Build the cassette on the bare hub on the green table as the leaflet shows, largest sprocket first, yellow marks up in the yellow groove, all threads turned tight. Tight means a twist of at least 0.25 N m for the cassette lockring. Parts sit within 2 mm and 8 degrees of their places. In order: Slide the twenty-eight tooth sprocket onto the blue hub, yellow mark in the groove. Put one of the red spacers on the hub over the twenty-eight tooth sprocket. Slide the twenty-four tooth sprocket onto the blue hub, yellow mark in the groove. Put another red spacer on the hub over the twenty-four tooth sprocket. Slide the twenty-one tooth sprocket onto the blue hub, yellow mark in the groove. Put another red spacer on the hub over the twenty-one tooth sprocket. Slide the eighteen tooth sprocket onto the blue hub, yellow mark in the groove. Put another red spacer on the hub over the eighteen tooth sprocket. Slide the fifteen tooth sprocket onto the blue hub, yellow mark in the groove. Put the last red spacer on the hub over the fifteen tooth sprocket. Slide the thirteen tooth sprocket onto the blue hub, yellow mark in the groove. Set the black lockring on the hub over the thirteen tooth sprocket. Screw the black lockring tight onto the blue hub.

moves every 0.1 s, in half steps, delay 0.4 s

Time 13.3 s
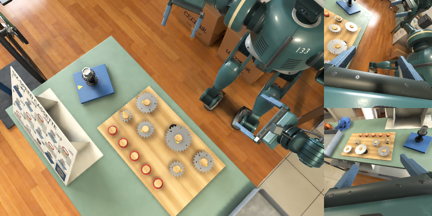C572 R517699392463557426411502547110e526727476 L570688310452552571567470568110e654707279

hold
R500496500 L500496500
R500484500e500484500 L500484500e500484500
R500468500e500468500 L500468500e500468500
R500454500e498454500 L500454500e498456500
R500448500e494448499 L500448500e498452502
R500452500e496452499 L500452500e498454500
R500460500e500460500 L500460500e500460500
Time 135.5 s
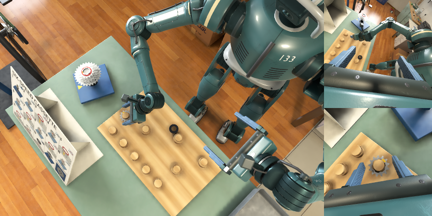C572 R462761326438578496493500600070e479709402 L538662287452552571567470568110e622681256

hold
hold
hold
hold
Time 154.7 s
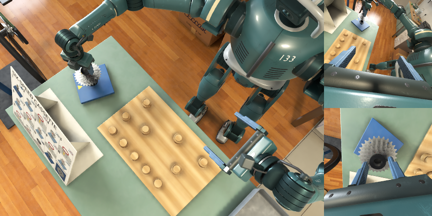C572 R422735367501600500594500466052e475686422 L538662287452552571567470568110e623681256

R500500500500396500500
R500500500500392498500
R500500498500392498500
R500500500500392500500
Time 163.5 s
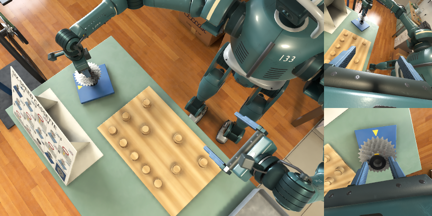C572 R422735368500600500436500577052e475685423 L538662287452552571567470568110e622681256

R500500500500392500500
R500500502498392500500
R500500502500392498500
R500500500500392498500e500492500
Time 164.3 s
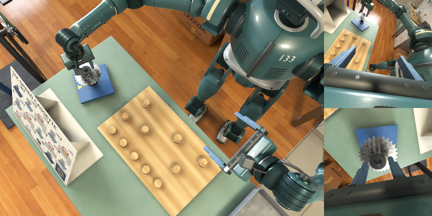C572 R422736368500600500418500442052e475685423 L538662287452552571567470568110e622681256

R498500500500392500500
R500500500500392500500
R500500500500416498500
R500500500500458498500
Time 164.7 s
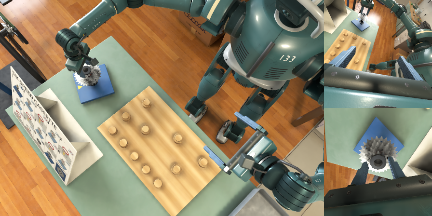C572 R422735368500600500485500401052e475684423 L538662287452552571567470568110e622681256

hold
hold
R500500500500500500477
hold
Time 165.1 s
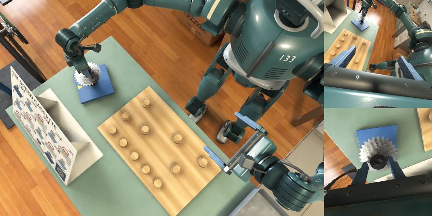C572 R422735368500600500549500413052e475684423 L538662287452552571567470568110e622681256

hold
hold
hold
hold
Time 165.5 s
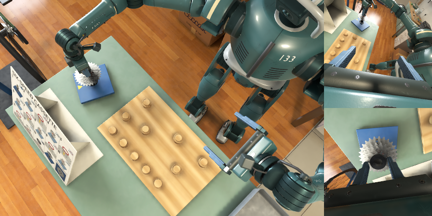C572 R422735368500600500551500414043e475684423 L538662287452552571567470568110e622681256

R500500502500526500500
R500500502500568502500
R500500502500596502500
R500500500500606500500
R500500500500608500500
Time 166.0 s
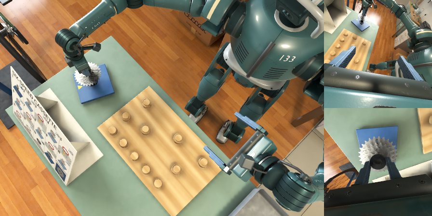C572 R422735368500600500549500413041e475684423 L538662287452552571567470568110e622681256

R500500500500610502500
R500500500502610502500
R500500500500608500500
R500500500500608500500e502494502
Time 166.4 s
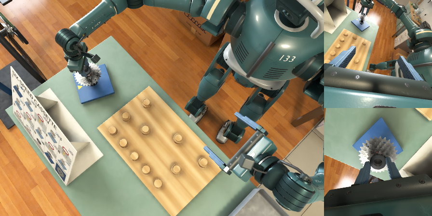C572 R422735368500600500482500402041e475684423 L538662287452552571567470568110e622681256

R500500500500608502500
R500502498500608502500
R500502498500608502500
R500502498500608502500
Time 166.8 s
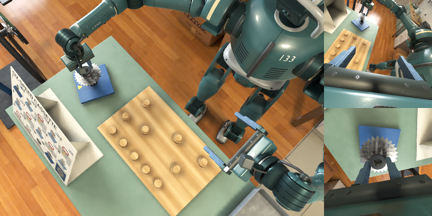C572 R422735368500600500417500444041e475685423 L538662287452552571567470568110e622681256

R498502498502610502500
R498502498502610502500
R498502498502608502500
R498500498500608502500
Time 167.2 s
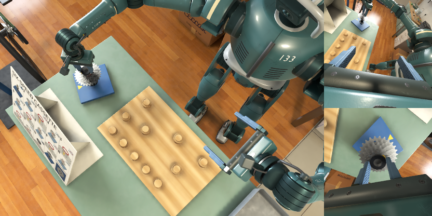C572 R422735368500600500402501520041e475684423 L538662287452552571567470568110e622681256

R498500498502608502500
R498502500502608502500
R498502500502608502500
R498502500502608502500
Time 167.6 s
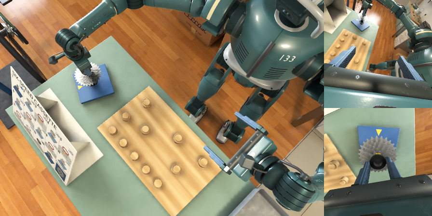C572 R423736368501600500446501584041e475685423 L538662287452552571567470568110e622681256

R498502500502610500500
R496502499502610500500
R498502500502608500500
R498502500502608500500e500492500
